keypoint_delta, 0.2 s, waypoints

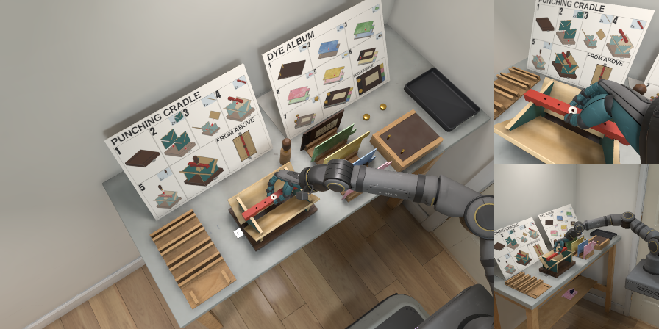R 39 1048 412, -43 81 -39, -54 12 83, 13, tips 14 27 105, 18 52 106, 4 53 106. Base. Camera 1155, -3 90 44, 100 3 0

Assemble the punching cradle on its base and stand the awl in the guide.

R503504495485503521499497500t502515495i499491497m500495498 B500500500
